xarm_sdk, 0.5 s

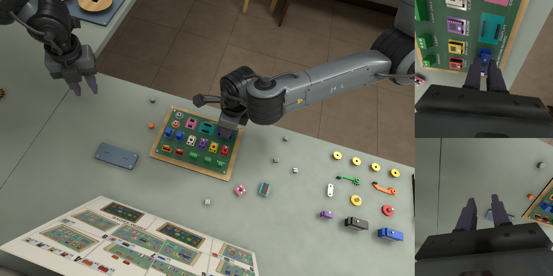R 275 -320 132, 0 0 -100, -50 86 0, 31. L 220 60 39, 0 1 -100, -100 0 0, 17. Base. Camera 595 62 703, -45 -6 -89, -29 95 8
right.set_servo_cartesian([274.5, -319.6, 131.8, -179.9, 0.0, -149.9])
right.set_gripper_position(279)
left.set_servo_cartesian([219.7, 59.9, 38.7, -179.9, 0.4, -90.2])
left.set_gripper_position(154)
base.move(0.0, 0.0, 0.0)

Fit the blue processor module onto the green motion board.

right.set_servo_cartesian([274.1, -319.9, 132.0, -179.9, 0.0, -149.9])
left.set_servo_cartesian([219.1, 61.1, 28.3, -180.1, 0.4, -90.1])
left.set_gripper_position(0)
base.move(-0.1, 0.2, 0.0)
